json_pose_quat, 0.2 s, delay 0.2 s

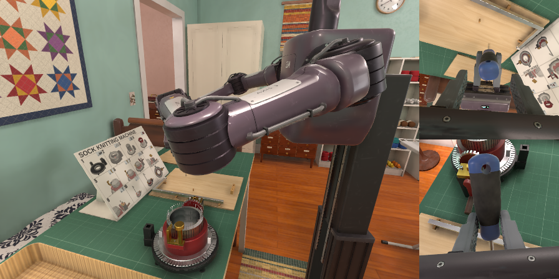R 482 -158 172, -13 75 -64, 98 18 0, 28. L 469 -85 253, 11 -63 -77, 98 17 0, 56. Base. Camera 284 657 560, 11 -94 -32, -99 -11 0
{"right": {"position": [0.482, -0.158, 0.172], "rotation": [0.323, -0.581, -0.696, -0.271], "gripper": 0.028}, "left": {"position": [0.469, -0.085, 0.253], "rotation": [0.260, 0.605, 0.720, -0.218], "gripper": 0.056}, "base": [0.000, 0.000, 0.000]}

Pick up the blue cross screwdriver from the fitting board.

{"right": {"position": [0.482, -0.157, 0.172], "gripper": 0.000}, "left": {"position": [0.471, -0.094, 0.245], "rotation": [0.259, 0.606, 0.721, -0.216]}}
